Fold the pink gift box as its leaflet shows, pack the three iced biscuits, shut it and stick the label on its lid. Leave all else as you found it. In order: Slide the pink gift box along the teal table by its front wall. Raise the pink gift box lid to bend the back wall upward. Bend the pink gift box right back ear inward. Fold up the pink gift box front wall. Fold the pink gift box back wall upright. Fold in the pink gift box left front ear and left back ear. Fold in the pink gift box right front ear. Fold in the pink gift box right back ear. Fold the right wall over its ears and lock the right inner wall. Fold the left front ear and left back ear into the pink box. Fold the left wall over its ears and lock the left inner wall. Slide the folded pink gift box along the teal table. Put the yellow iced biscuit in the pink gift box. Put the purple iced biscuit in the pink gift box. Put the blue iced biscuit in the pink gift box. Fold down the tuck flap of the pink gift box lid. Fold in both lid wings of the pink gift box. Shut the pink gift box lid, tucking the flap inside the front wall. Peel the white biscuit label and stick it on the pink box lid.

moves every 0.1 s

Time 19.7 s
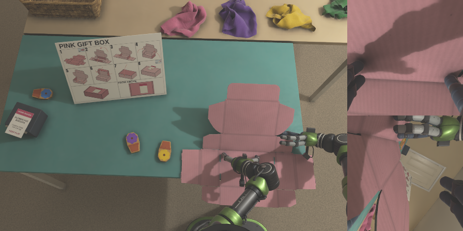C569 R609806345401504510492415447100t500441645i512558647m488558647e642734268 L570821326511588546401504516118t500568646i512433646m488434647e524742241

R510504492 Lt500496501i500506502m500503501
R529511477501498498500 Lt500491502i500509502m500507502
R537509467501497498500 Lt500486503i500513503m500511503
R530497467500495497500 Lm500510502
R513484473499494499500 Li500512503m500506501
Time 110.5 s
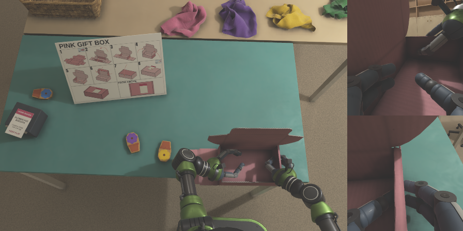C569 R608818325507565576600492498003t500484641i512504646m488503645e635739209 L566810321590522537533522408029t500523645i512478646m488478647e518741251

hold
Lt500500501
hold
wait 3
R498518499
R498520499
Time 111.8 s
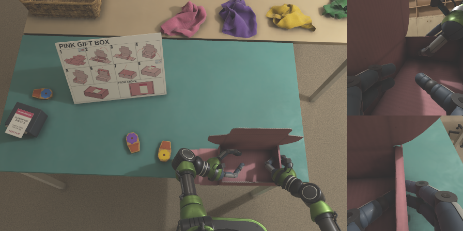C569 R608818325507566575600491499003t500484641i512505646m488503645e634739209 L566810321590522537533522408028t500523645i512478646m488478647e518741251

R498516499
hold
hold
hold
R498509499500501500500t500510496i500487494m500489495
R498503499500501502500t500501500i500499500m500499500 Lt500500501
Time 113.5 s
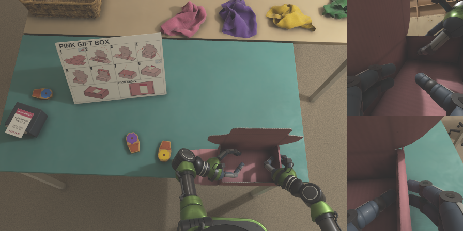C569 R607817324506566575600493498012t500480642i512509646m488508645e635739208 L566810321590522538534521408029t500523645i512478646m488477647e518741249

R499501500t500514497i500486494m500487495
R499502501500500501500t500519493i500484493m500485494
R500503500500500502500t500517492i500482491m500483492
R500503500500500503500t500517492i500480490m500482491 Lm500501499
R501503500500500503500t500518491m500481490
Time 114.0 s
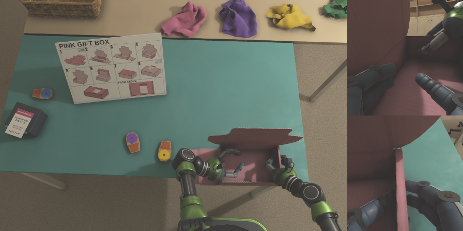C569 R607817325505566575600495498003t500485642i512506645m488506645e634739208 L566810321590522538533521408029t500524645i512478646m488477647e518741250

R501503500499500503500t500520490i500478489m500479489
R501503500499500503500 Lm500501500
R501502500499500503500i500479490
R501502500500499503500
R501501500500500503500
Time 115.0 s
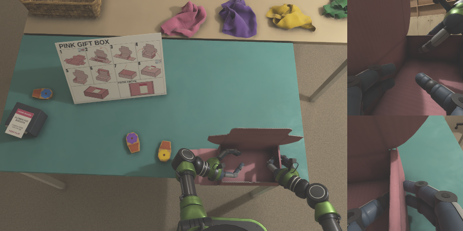C569 R608817324498566575600505498003t500484642i512504645m488505645e632739207 L566810321590522538534521408029t500524645i512478646m488478646e518741249

hold
R500499501 Lt500499500
hold
hold
R501500501500500500500t500523488i500483491 Lm500501499
R502501501 Lt500500499
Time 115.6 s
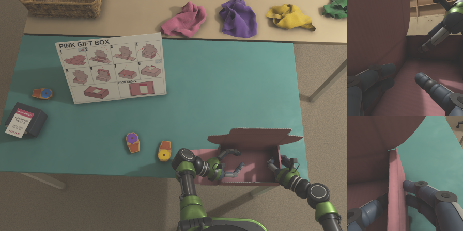C569 R608817324497566575600506498003t500484642i512504645m488505645e632739207 L566810321590522538533521408028t500523646i512478646m488478647e518741249

R503501501500500502500
R503500501500500505500
hold
hold
Rt500524487i500485492 Lt500501500
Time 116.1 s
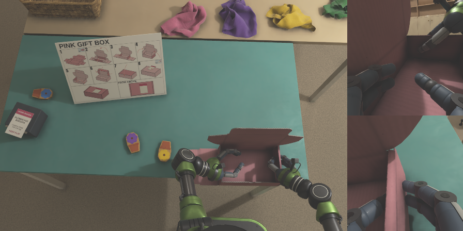C569 R608817324495566575600510499003t500483642i512503645m488505645e631739208 L566810321590522538534521408028t500523645i512478646m488478646e518741249

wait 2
R500503501500500496500
R498506501500500492500
R497508501500500490500
R497510501499500492500
R497513501499500492500
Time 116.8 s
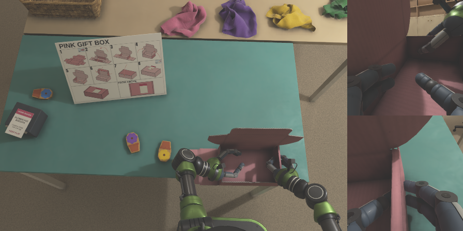C569 R608818324501566575600500498003t500485642i512505645m488505645e633739208 L566810321590522538533521408029t500524645i512478646m488478646e518741250

R497515501498500492500t500521490i500479488m500480489 Lt500500501
R498516500498500493500
R498516500498500494500 Lm500500501
hold
hold
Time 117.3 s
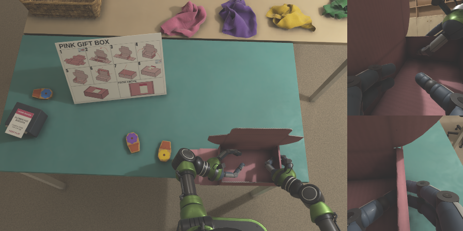C569 R607818325508565576600491498003t500486641i512506645m488505644e635739208 L566810321590522537533521408029t500524646i512478646m488477647e518741251

R499516500
hold
Lm500501499
Lt500500499
Lm500501499
hold
R499518500
R499521500
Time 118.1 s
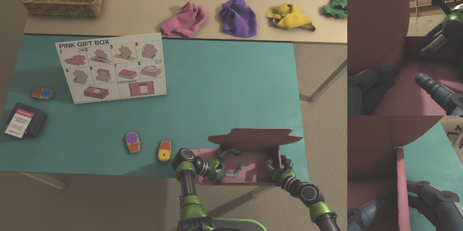C569 R607818325507565576600491498003t500486641i512506645m488505644e635739209 L566810321590522537533522408028t500523645i512478646m488478646e518741251

R500522500
R500522500
hold
hold
R499519500
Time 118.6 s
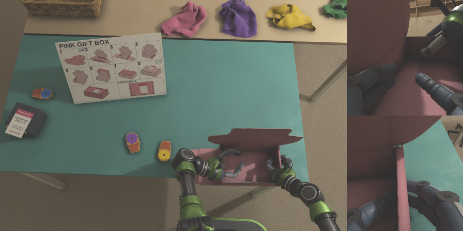C569 R607818325507566575600491498003t500486641i512506645m488505644e635739209 L566810321590521537533521408028t500523645i512478646m488478646e518741251

R499516500
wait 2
Lt500500501
Lm500500501
hold
Rt500517493i500480490m500482491
Rt500512496i500484493m500486494
Rt500509498i500486495m500489496
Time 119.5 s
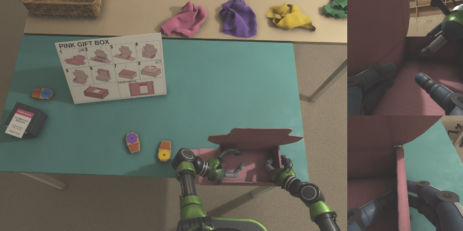C569 R607818325507566575600491498003t500486641i512506645m488505644e635739209 L566810321590522537533521408029t500523646i512478646m488477647e518741251

Rt500506499i500488496m500490497 Lm500501499
R499516500t500505499i500490496m500492497
Rt500504499i500491496 Lt500500499
Rt500504499m500493497
R498514501t500503500i500492497m500494498
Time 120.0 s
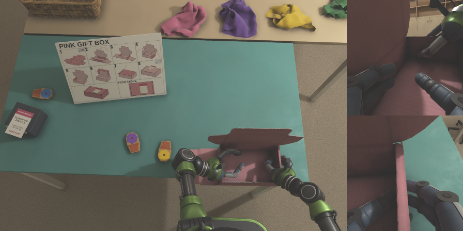C569 R608819324508569572600491498005t500484642i512506646m488505645e635739209 L566810321590522537533521408028t500523645i512478646m488478646e518741250

R498514501 Lt500501500
Rt500503500i500493497m500495498
hold
Rt500503499
hold
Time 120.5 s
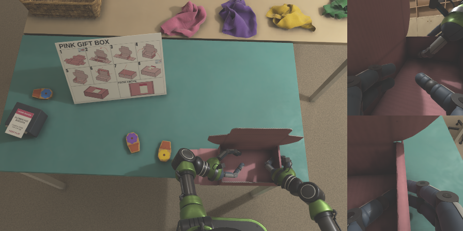C569 R608819324508569572599489499005t500483643i512506646m488505645e635739210 L566810321590521537533521408029t500523645i512478646m488478646e518741251

hold
R498514501t500510496i500488494m500490495
R498515501t500520490i500480489m500483490
R498515501504501502500t500523489i500478488m500480489
Rt500523488i500477487m500479488
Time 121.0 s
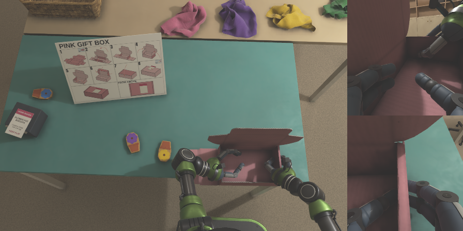C569 R608819324508569572599488500003t500485642i512506646m488504645e635739210 L566810321590521537533521408029t500523645i512478646m488478646e518741251

R498516501m500479489
hold
hold
hold
R498517501
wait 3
Lm500500501
Lt500500501
hold
Lm500501500
hold
hold
R498512498505503503500t500512495i500488495m500489495 Lt500500499
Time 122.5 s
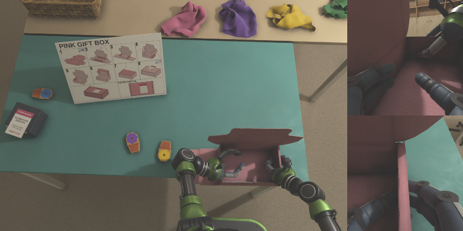C569 R608819324508569572599488501003t500485642i512506646m488504645e634739210 L566810321590521537533522408029t500523646i512478646m488477647e518741251

R498507496507504505500t500499500i500499500m500499500 Lm500502499
R498503495507504506500t500499500i500501500m500501500 L502507498503499493500
R498501496t500497500i500502500m500502500 L502506498502500493500
R497500496505502504500i500502499m500502499 L502505497501500492500
L502504497501500492500
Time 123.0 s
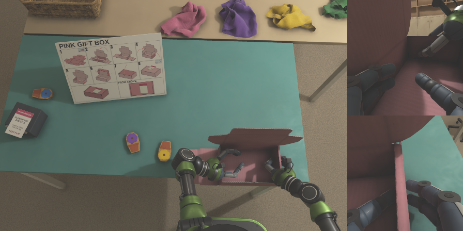C569 R607819324507568573600494496010t500481643i512509646m488508646e635739208 L566810321590522538534520408028t500523645i512478646m488479646e518741250

R497500498
Rt500502500
Lm500500499
Rt500503499m500498499 Lm500499500
Rt500503499
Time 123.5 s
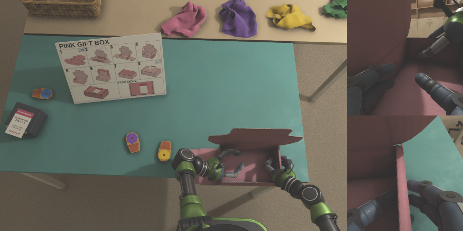C569 R607818324506566575600495496011t500482643i512510646m488509646e635739207 L566810321590520538534519408029t500523645i512478646m488478646e518741250

hold
Rt500503499
Rm500497499 L502505497m500501500
L502503497
L502501497
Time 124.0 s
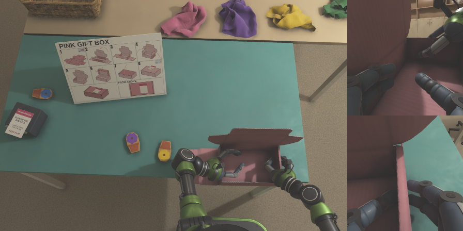C569 R607818324506566575600495496010t500483642i512510646m488509646e635739207 L566809321590520537534519408029t500523645i512478646m488477646e518741250

Ri500499500
Rm500496499 L501501497
L501501498
hold
L501501498t500500501m500501501
hold
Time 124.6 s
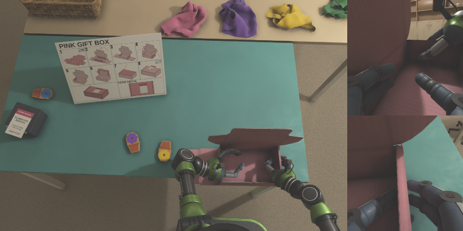C569 R607818324506566575600495496009t500483642i512510646m488508646e635738207 L566809321591518537534519408029t500523646i512478646m488478647e518741251

Rm500496498
hold
Rm500495498
Lt500500499
Lm500500499
Ri500499499
R499500498 L501501498500500498500
R499498498
R499496498m500495498 L501500498499499498500
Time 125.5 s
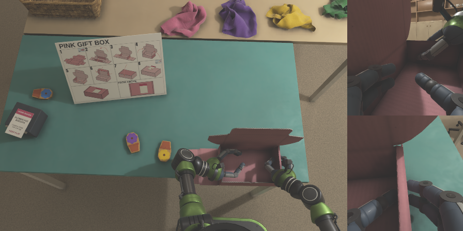C569 R607818324506566575600495496009t500483642i512510646m488508646e635738207 L566809321591517537534518408029t500523645i512478646m488478646e518741251

R499495498 L501499498499499498500
hold
Ri500498500m500494498
hold
Rm500494497
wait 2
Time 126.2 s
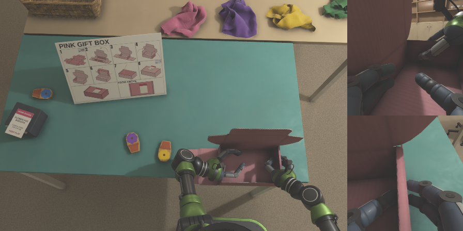C569 R607817323506565576600494496009t500483642i512509646m488508646e636738206 L566808321591517537535517408029t500523645i512478646m488478646e518741251

R499499501500499500500t500505500i500492497m500492497
R499499502499498501500t500515495i500484493m500484493 L500499498
R500499502499498502500t500524488i500477488m500477488
Ri500479489
R501499499500499503500t500518491i500483491m500482491 L501499499
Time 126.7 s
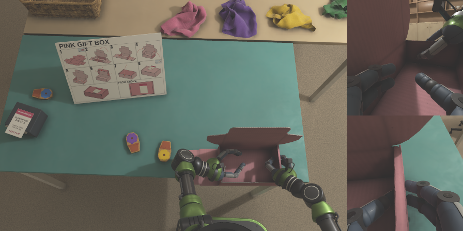C569 R607817324504566575600496498003t500486642i512506645m488506645e635738207 L566808321591517537535517408029t500523645i512478646m488478646e518741250

R501498499t500514494i500486493m500485493
R501498499500500503500
R500499499500500503500i500486494m500484493
R500499499500500504500
Rt500518492i500484492m500482491
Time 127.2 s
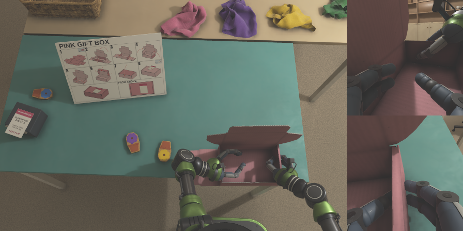C569 R607817324501567575600500498004t500485643i512506646m488506646e634738207 L567808321591517537535517408029t500523645i512478646m488478646e518741250

R500498499t500521490i500482491m500480490
R500499499501500501500t500524487i500481489m500478487
Rm500478488 Lm500501501
Ri500481490
hold
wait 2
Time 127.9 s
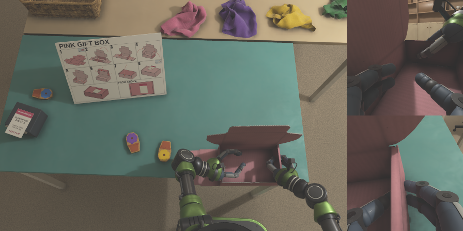C569 R607817324500566575600501498003t500485643i512505645m488506646e633738207 L567808321591517537535517408028t500523645i512478646m488478647e518741250

Lm500500499
R500498498
R500498497
hold
hold
Lm500499500
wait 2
R499502499500500500500
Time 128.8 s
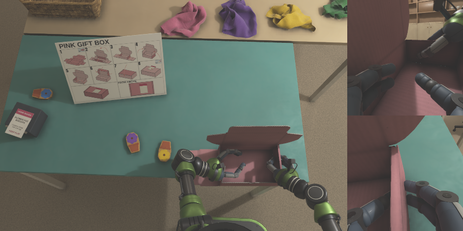C569 R607816324500566575600501498003t500485643i512505645m488506646e633738206 L567808321591517537535517408029t500523645i512478646m488477647e518741250

R499505499500500499500
R498507499500499497500
R498507499500499495500
R498507499500500494500t500521488i500483491m500480489
R498508499499500493500t500517492i500487494m500484492 Lm500501500
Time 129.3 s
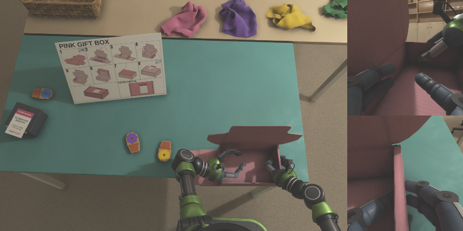C569 R607818324503566575600496499003t500486642i512506646m488506646e634738207 L567808321591517537535517408029t500523645i512478646m488477647e518741250

R498510499499500493500t500519491i500484492m500482491
R498510499499500493500t500521490i500480489m500480489
Rt500522489i500478488m500479488
R499510498500501497500
hold
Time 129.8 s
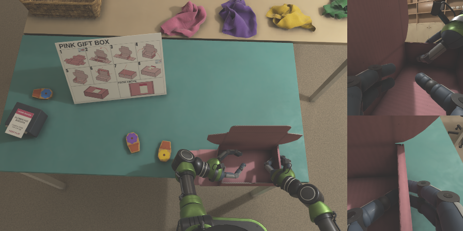C569 R607818324508566575599489499003t500486642i512507646m488505645e636739208 L567808321591516537535517408028t500523645i512478646m488478646e518741251

hold
hold
R500510498500500501500
R501510498500500503500
R502510498500500504500
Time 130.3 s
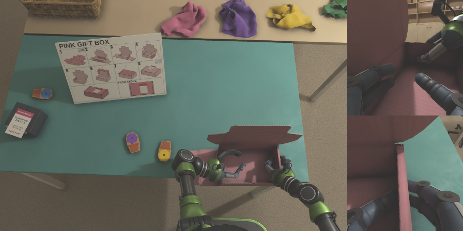C569 R607818324507566575600490499003t500486642i512507645m488505645e635739208 L567808321591516537535517408028t500523645i512478646m488478646e518741251

R502510498500500505500
hold
hold
hold
hold
R501510498500499499500t500517492i500483491m500483491
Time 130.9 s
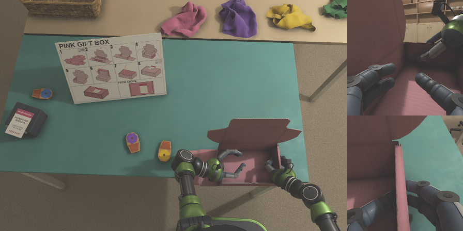C569 R607818324505566575600495498003t500486642i512506645m488505645e635739208 L566808320591516537535517408028t500523645i512478646m488478646e518741251

Rt500512495i500487494m500487494
R501511498500499498500t500508498i500490496m500490496
R500512498500499498500t500506499i500492497m500492497
R500513498t500505500i500493498m500493498
R500513499t500504499i500494498m500494498
